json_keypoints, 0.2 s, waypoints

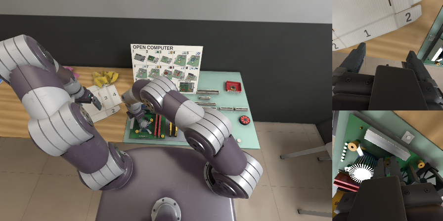R 361 183 44, 0 0 -100, 75 67 0, 14. L 369 425 152, 1 0 -100, 0 -100 0, 94. Base. Camera 8 6 805, 48 2 -88, 5 -100 0
{"right": {"points": [362.0, 183.2, 164.3, 348.6, 171.8, 44.4, 374.2, 194.6, 44.3]}, "left": {"points": [368.3, 424.8, 272.1, 369.0, 368.1, 151.9, 369.0, 482.1, 152.2]}, "base": [0.0, 0.0, 0.000]}

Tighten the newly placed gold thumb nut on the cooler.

{"right": {"points": [362.4, 185.2, 164.4, 352.0, 181.5, 44.5, 371.2, 187.1, 44.4]}, "left": {"points": [368.4, 425.1, 271.9, 369.2, 368.4, 151.7, 369.1, 482.4, 152.0]}, "base": [0.2, 0.0, 0.000]}
